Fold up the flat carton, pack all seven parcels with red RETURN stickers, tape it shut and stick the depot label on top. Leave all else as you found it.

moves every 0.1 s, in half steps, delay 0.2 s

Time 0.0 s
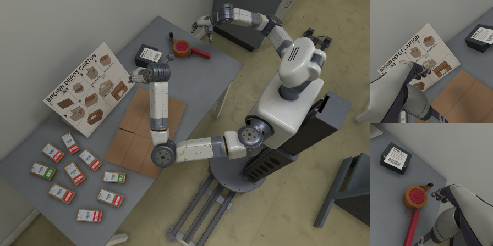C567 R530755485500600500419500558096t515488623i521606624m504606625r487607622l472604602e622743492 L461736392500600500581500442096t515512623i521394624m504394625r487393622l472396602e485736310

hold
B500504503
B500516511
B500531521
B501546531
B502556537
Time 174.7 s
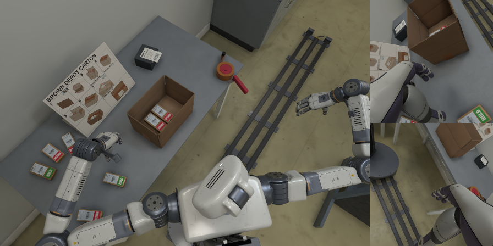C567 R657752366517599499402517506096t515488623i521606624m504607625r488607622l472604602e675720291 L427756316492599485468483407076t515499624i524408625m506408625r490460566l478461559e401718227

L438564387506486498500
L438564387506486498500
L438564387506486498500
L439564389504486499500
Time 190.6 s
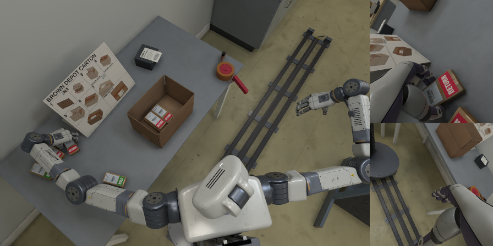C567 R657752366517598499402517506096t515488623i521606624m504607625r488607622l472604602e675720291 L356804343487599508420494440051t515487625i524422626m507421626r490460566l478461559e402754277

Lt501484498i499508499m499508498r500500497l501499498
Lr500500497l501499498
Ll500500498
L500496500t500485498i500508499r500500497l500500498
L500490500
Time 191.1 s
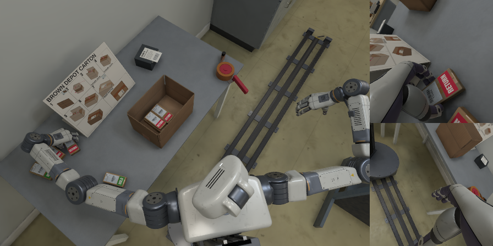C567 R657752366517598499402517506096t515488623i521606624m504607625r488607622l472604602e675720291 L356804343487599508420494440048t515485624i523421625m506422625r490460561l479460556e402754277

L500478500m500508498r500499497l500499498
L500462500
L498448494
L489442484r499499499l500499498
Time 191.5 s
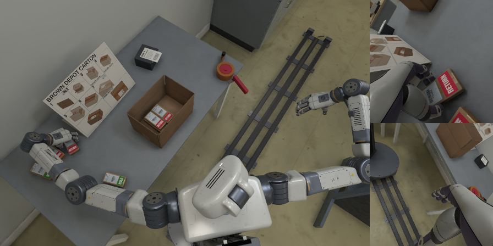C567 R657752366517598499402517506096t515488623i521606624m504607625r488607622l472604602e675720291 L356803343487599508420494440048t515485624i524422625m506422625r490460558l479460553e402753276

L485450476
L489472484
Lr500499499
hold
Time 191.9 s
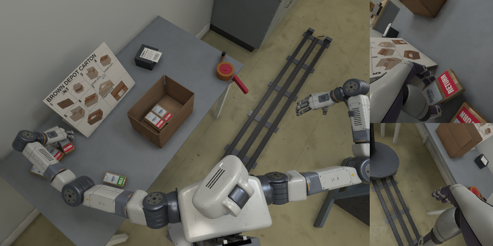C567 R657752366517598499402517506096t515488623i521606624m504607625r488607622l472604602e675720291 L354792340487599508420494440048t515485624i524422625m506422625r490458557l478458551e400750274

hold
hold
hold
hold
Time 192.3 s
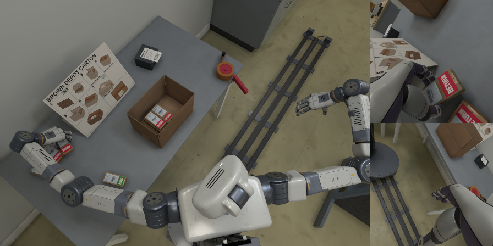C567 R657752366517598499402517506096t515488623i521606624m504607625r488607622l472604602e675720291 L354791339487599508420494440048t515485624i524422625m506422625r490458556l478458551e400749274

hold
Le496490493
Le492480488
Le491476487
Le494478487
Le494478490
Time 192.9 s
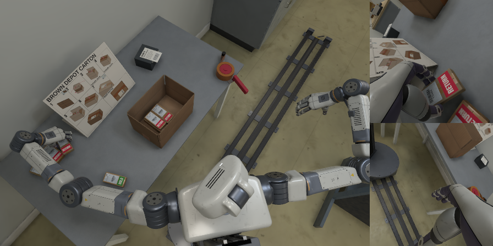C567 R657752366517598499402517506096t515488623i521606624m504607625r488607622l472604602e675720291 L354791339487599508420494440048t515485624i524422625m506422625r490458556l478458551e399747273

hold
Le496480493
Le495478494
Le495474494
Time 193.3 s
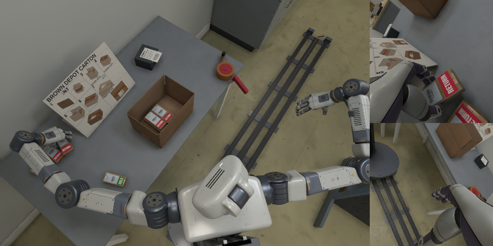C567 R657752366517598499402517506096t515488623i521606624m504607625r488607622l472604602e675720291 L354791339487599508420494440048t515485624i524422625m506422625r490458556l478458551e398743271

hold
Le497482497
L506492495
L515480484498498501500
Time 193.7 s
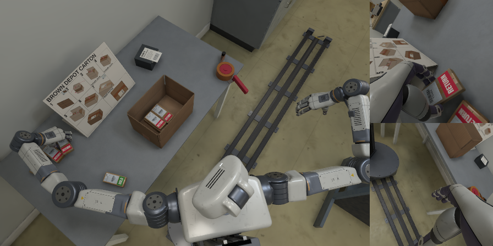C567 R657752366517598499402517506096t515488623i521606624m504607625r488607622l472604602e675720291 L354791339487599508420494440048t515485624i524422625m506422625r490458556l478458551e397739270

L532460467497496500500
L552438450496496501500
L567420437496494501500
L578414431494494502500
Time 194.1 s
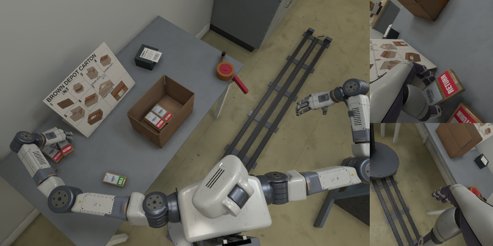C567 R657752366517598499402517506096t515488623i521606624m504607625r488607622l472604602e675720291 L356788337487599507421493439048t515485624i524422625m506422625r490458556l478458551e396736263

L586414437493492501500
L594418453493492501500
L607424480494492500500
L616434506493494501500e506496474
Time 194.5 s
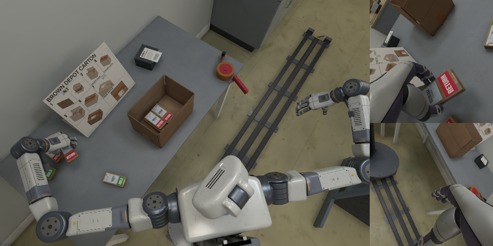C567 R657752366517598499402517506096t515488623i521606624m504607625r488607622l472604602e675720291 L371772324484599502424489436048t515485624i524422625m506422625r490458556l478458551e397725240

L623444527493494501500
L623450537493494501500
L623452539493492501500
L620452539494492500500
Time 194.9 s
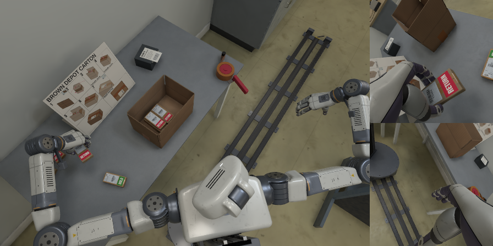C567 R657752366517598499402517506096t515488623i521606624m504607625r488607622l472604602e675720291 L393759323483599497427485433048t515485624i524422625m506422625r490458556l478458551e399722233

L622452541494494500500
L622454541494494500500
L621458546493492501500
L618464557493492501500
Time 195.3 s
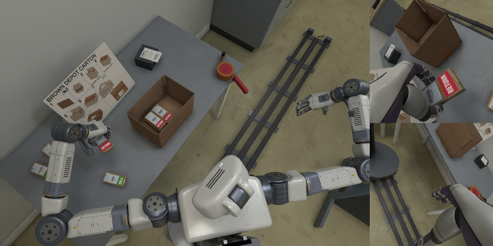C567 R657752366517598499402517506096t515488623i521606624m504607625r488607622l472604602e675720291 L417749330482598492430482431048t515485624i524422625m506422625r490458556l478458551e396726244

L612474573493492501500e517512652
L603484586494492502500e532508654
L594492598494492502500e543496645
L588500603493494501500e553490636
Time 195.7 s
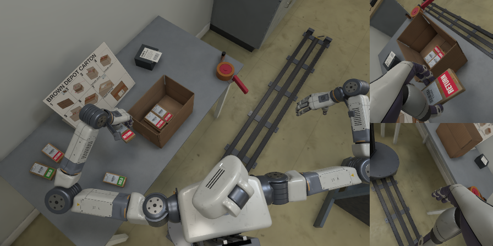C567 R657752366518598499402518506096t515488623i521606624m504607625r488607622l472604602e675720291 L440742341482597487434478428048t515485624i524422625m506422625r490458556l478458551e397730271

L587500605493494501500e558480624
L587502605496494501500
L587502607497494503500
L585504606496494501500
